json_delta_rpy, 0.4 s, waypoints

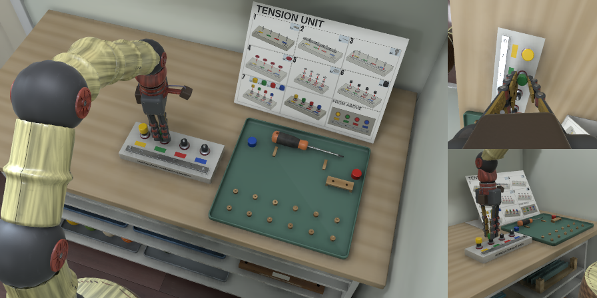R 562 233 75, 0 0 -100, 85 53 0, 24. Camera 35 -401 1153, 44 35 -83, 60 -80 -3

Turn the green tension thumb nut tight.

{"arm": {"position": {"x": 0.7, "y": -0.4, "z": 0.3}, "rotation": {"roll": -0.1, "pitch": 0.0, "yaw": -51.4}, "grip": 0.12}}
